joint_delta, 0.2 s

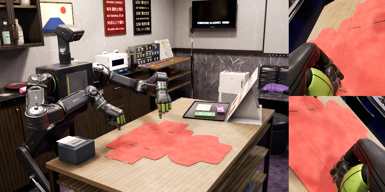R joints 71 43 -77 133 39 -79 67, 422 -67 72, 12 8 -99, 92 36 14, 0, tips 21 44 81, 18 47 124, 6 43 74, -10 40 66, -23 39 60. L joints 58 39 -44 94 76 -72 -16, 549 137 92, 7 -9 -99, -56 82 -12, 0, tips 21 -44 81, 18 -46 124, 6 -44 74, -10 -40 66, -22 -39 60. Torso joints 347. Base. Camera 1269 -1194 592, -51 83 -25, 85 52 -3

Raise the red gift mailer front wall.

R511433494481513468497500t500500500i500501501m500500500r500500500l500500500 L561421475382536455388500t500500500i500500500m500500500r500500500l500500500 B500500500
